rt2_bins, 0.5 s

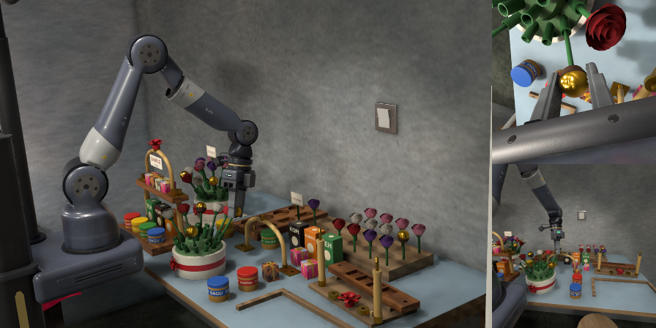R 419 -152 986, -24 -7 -97, 87 43 -25, 30. Base. Camera -514 -1550 1557, 56 79 -25, 81 -59 -7

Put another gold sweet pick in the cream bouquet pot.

0 121 133 115 128 128 128 196 128 128 128
